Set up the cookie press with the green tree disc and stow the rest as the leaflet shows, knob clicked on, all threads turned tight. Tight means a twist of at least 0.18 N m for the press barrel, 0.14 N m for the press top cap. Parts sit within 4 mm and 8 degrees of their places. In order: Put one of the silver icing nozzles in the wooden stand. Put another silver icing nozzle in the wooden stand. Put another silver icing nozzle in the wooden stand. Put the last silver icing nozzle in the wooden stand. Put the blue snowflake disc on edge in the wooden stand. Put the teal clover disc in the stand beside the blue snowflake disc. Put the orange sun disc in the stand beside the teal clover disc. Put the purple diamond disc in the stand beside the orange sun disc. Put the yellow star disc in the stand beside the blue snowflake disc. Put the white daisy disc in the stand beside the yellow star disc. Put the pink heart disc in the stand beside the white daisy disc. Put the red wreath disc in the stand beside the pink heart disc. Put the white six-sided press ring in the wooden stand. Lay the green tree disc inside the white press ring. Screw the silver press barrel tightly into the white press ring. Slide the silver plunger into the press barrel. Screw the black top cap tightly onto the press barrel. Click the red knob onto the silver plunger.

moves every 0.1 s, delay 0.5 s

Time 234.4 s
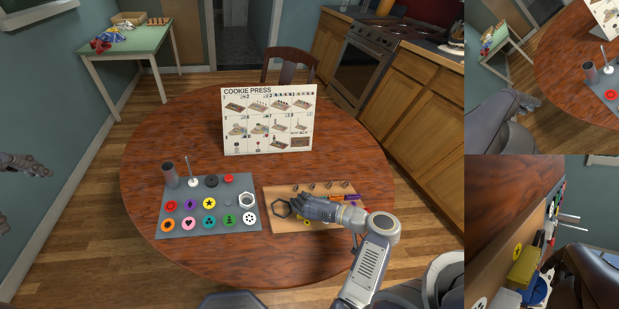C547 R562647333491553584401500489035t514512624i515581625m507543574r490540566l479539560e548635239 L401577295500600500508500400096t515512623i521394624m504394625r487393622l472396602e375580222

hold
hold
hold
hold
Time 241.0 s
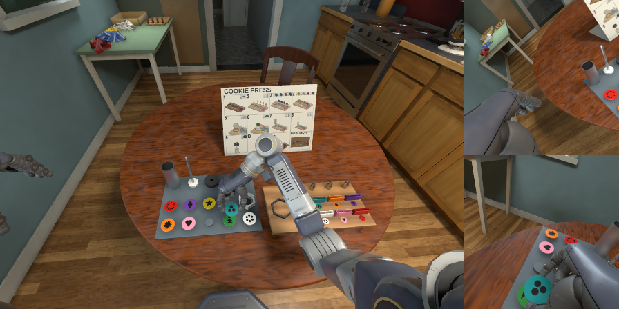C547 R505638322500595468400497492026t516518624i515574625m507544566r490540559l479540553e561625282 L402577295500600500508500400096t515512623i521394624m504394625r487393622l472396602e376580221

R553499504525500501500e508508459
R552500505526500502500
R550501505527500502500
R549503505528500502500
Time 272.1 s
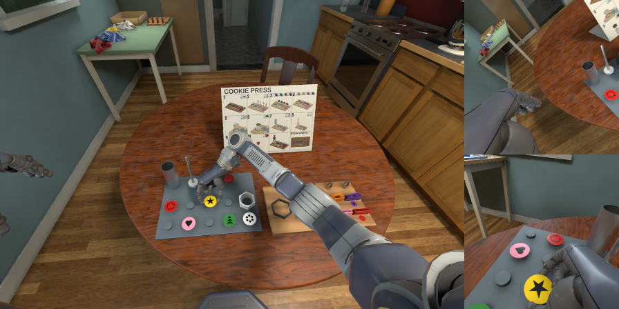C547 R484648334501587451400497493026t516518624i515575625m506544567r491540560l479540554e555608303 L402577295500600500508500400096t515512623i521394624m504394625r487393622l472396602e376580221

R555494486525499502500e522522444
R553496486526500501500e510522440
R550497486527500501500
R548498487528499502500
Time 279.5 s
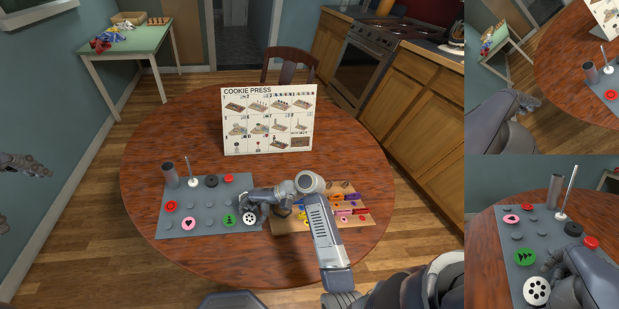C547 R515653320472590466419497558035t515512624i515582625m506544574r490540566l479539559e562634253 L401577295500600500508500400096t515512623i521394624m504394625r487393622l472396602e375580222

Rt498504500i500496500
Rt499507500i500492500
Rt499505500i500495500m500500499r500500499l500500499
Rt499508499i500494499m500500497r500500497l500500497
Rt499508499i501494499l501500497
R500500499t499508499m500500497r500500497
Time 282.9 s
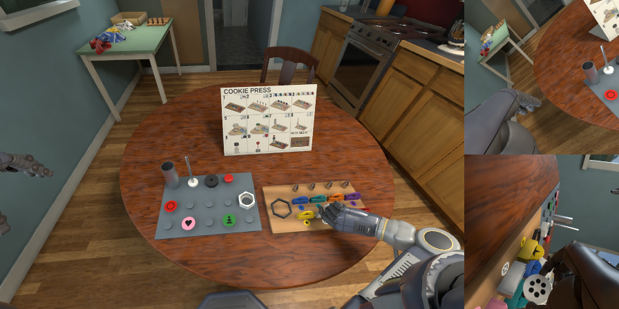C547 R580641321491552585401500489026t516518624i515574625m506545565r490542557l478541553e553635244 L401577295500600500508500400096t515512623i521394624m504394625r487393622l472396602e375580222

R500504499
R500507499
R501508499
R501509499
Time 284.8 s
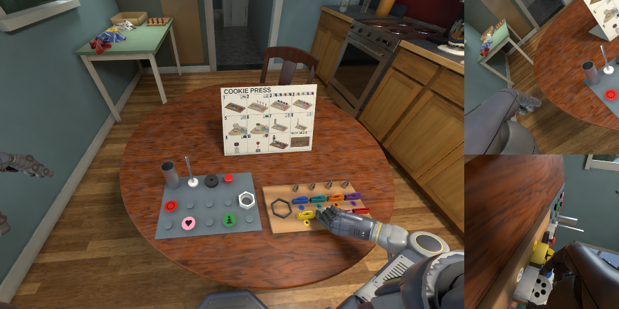C547 R580647321491552585401500490028t515517625i515576625m506545565r490543557l478541552e550635244 L401577296500600500508500400096t515512623i521394624m504394625r487393622l472396602e375580222

Rt501497500i500501500m500499505r500498504
R501499499l500500502
R501490499i500501500m500500502r500500502
R498481499499500500500m500500501r500500502l500500502
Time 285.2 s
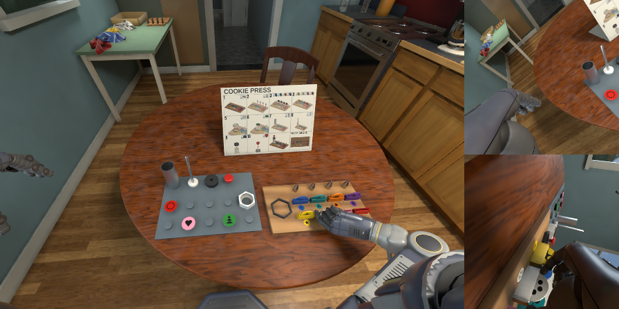C547 R580647321491552585401500489034t515513624i515581625m506544567r490542558l478540553e551635244 L401577295500600500508500400096t515512623i521394624m504394625r487393622l472396602e375580222

R483480499491500499500t500501500m500500501
R467483499481500498500r500500502
R458487500476500498500r500501501
R454491500474500498500r500501501
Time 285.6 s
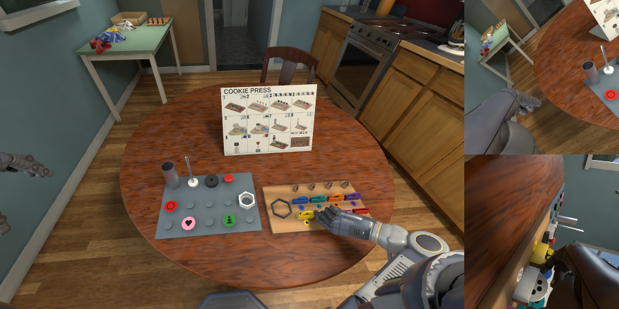C547 R580647321491552585401500490036t515511624i515582625m506543573r490539563l479539557e551635244 L401577295500600500508500400096t515512623i521394624m504394625r487393622l472396602e375580222

R452494500474500498500
R451495500474501499500
R450496499475501499500
R449497499475500499500
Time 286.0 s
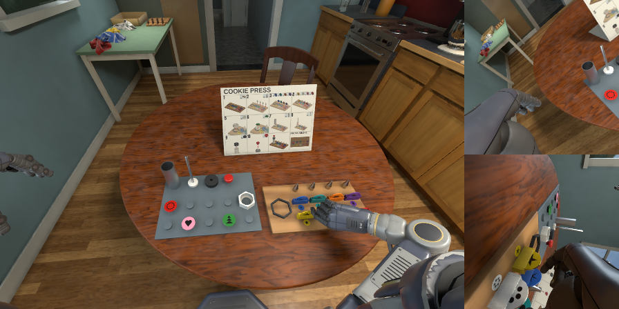C547 R570639321492568573401500490036t515511624i515582625m506543574r490539565l478539559e552635244 L401577295500600500508500400096t515512623i521394624m504394625r487393622l472396602e375580222

R448498500476500499500
R447499500477501499500
R445500500477501499500
R444501500478500500500e505485545
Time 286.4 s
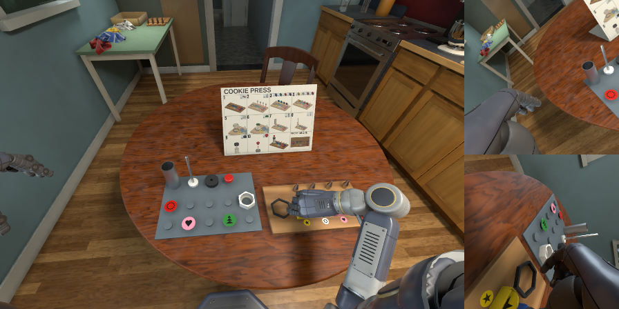C547 R549638320495591541400499490036t515512624i515582625m506543574r490540566l478539559e563634249 L401577295500600500508500400096t515512623i521394624m504394625r487393622l472396602e375580222

R444502500480500500500e497485543
R443502499481501500500
R442503499482501500500
R442504499483501500500
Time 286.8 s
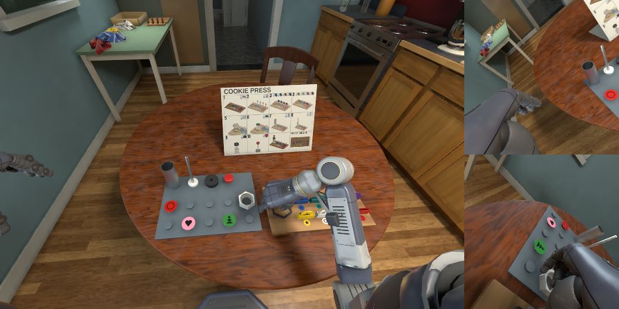C547 R526637319499600506400499491036t515512624i515582625m506543574r490540566l478539559e572629266 L401577295500600500508500400096t515512623i521394624m504394625r487393622l472396602e375580222

R442505499484501501500
R442507499486501501500
R447509499488500501500
R454510499491501501500
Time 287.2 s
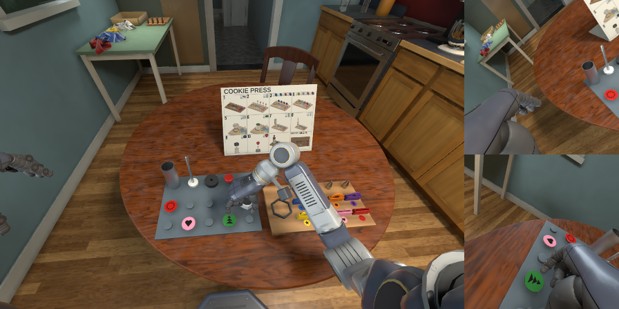C547 R500638318501597475400499491036t515512624i515582625m506543574r490540566l478539559e567623284 L401577295500600500508500400096t515512623i521394624m504394625r487393622l472396602e375580221

R468510500494501501500
R482509500497501501500
R493506500
hold
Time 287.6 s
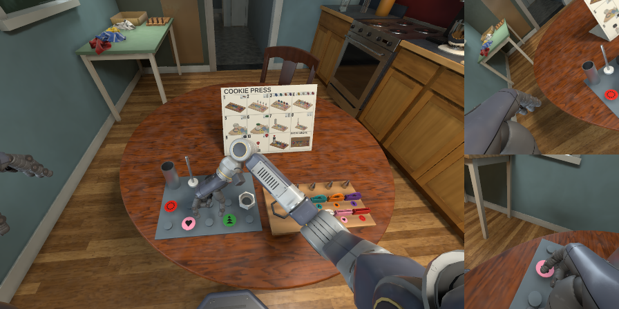C547 R475641316502589454400498491036t515512624i515582625m506543574r490540566l478539559e552616296 L402577295500600500508500400096t515512623i521394624m504394625r487393622l472396602e376580221

hold
hold
hold
hold
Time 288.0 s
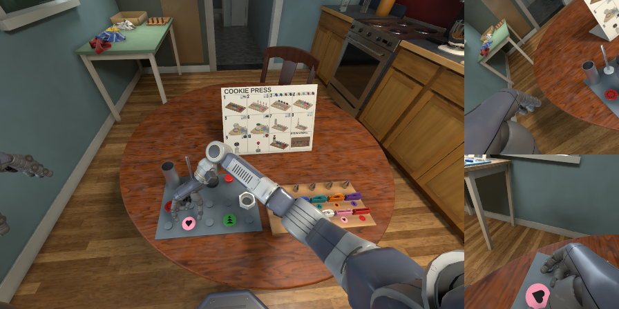C547 R462645316503585447400498492036t515512624i515582625m506543574r490540566l478539559e545614298 L402577295500600500508500400096t515512623i521394624m504394625r487393622l472396602e376580221

R501511500
R501521500
R501519499
R501512499e501500500
R500507499
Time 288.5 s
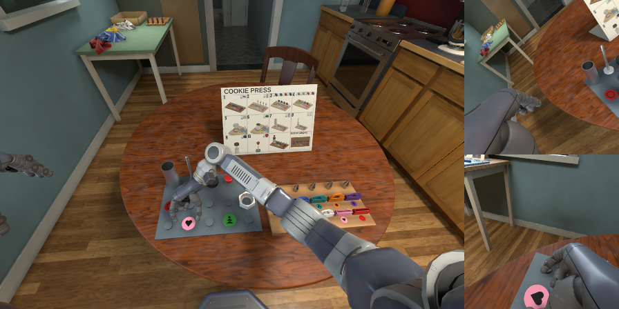C547 R462645316502585447400497492036t515512624i515582625m506543574r490540566l478539559e545614298 L402577295500600500508500400096t515512623i521394624m504394625r487393622l472396602e376580221

R500504500
hold
hold
hold
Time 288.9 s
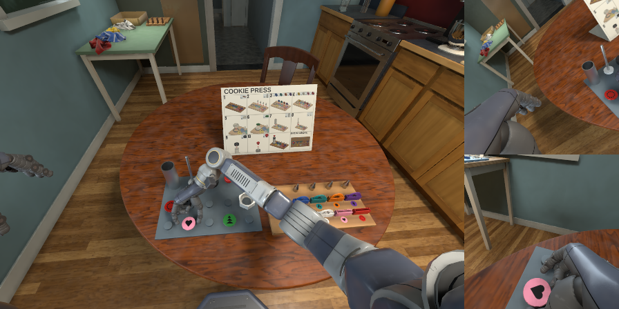C547 R462652316502585447400497492036t515512624i515582625m506543574r490540566l478539559e545615297 L402577295500600500508500400096t515512623i521394624m504394625r487393622l472396602e376580221

Rt499508500i500492500
Rt499502500i500498500
Rt499507500i501494500m500500498r500500498l501500499
Rt499508499i501493499m500500497r500500497l501500497
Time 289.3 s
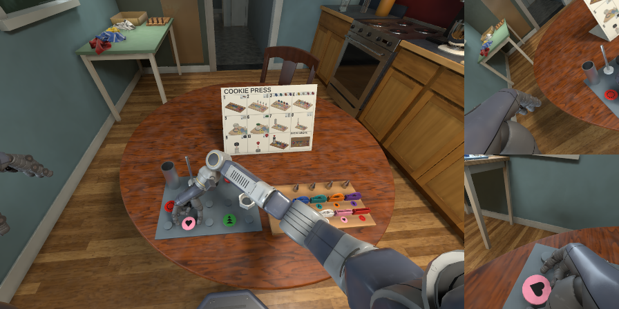C547 R462654316502585447400497492036t516511624i515582625m506543574r490540566l478539559e544614297 L402577295500600500508500400096t515512623i521394624m504394625r487393622l472396602e376580221

Rm500500497r500500497
Rt499507499i500494499m500500497r500500497l501500497
R502495499t499507499m500500497r500500497
R502484499m500500497r500500497l500501498
R511473499501500501500i501494499m500500497r500500497l500501498
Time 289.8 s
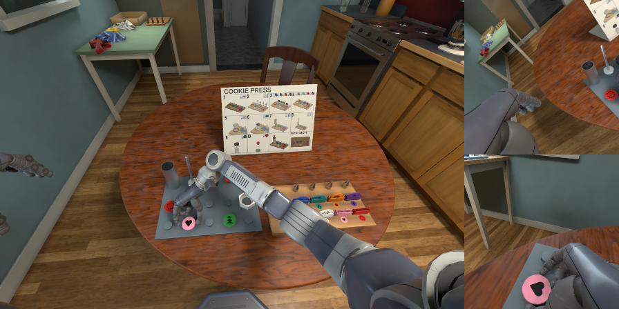C547 R462654316502585447400497492028t517517625i516575625m506543572r490540564l479539558e544615297 L402577295500600500508500400096t515512623i521394624m504394625r487393622l472396602e376580221

R527466500504500501500m500500497r500501498
R543468500507500501500
R554474501509500500500m500501498r499501499l500501499
R560480501510500500500e536509484
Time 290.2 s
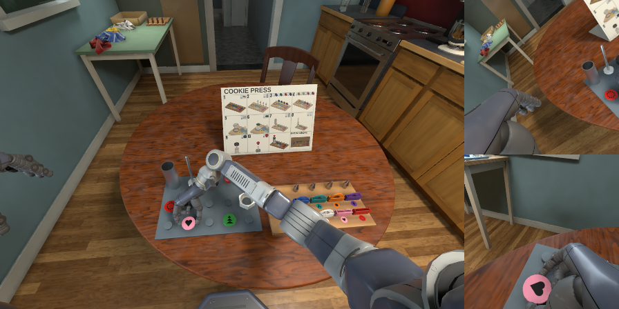C547 R462651316502585447400497492026t516518624i515575625m506543569r490540561l479539555e545614297 L402577295500600500508500400096t515512623i521394624m504394625r487393622l472396602e376580221

R561484500512500501500e535509480
R562488500513499501500t501507499r500501499
R562490500514499500500
R562492500516500500500e535504474
